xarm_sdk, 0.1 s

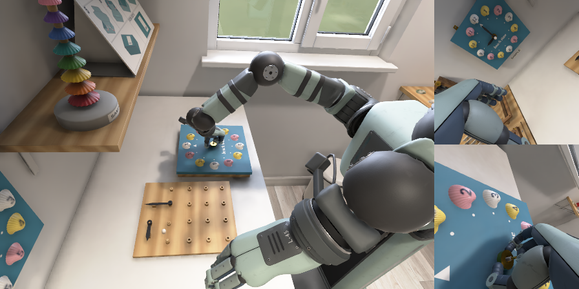R 454 -374 34, 1 5 -100, -85 -53 -3, 13, tips 17 22 91, 15 55 91, 5 39 52, -9 36 46. L 528 194 334, 0 0 -100, -100 0 0, 81, tips 13 10 103, 18 -89 104, 3 -89 105, -11 -90 102. Base. Camera 615 303 672, -19 -72 -67, -98 19 7
right.set_servo_cartesian([454.4, -373.9, 33.8, -178.1, 2.3, -58.0])
right.set_gripper_position(132)
right.move_thumb(16.7, 21.7, 91.0)
right.move_index(14.6, 55.2, 91.4)
right.move_middle(5.2, 38.5, 52.3)
right.move_ring(-9.1, 36.1, 46.5)
left.set_servo_cartesian([527.5, 194.5, 334.0, 179.9, 0.0, -90.0])
left.set_gripper_position(850)
left.move_thumb(12.6, 10.3, 103.3)
left.move_index(17.7, -89.0, 104.3)
left.move_middle(3.4, -89.5, 105.3)
left.move_ring(-10.6, -90.1, 102.1)
base.move(0.0, 0.0, 0.0)

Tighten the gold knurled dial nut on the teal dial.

right.set_servo_cartesian([453.6, -374.7, 34.0, -177.4, 1.3, -31.6])
right.set_gripper_position(166)
right.move_thumb(14.2, 19.2, 90.5)
right.move_index(13.6, 57.8, 90.9)
right.move_middle(5.5, 37.9, 52.5)
right.move_ring(-9.1, 36.1, 46.4)
left.set_servo_cartesian([527.1, 194.3, 334.2, 179.9, 0.0, -90.0])
base.move(-0.1, 0.0, 0.0)
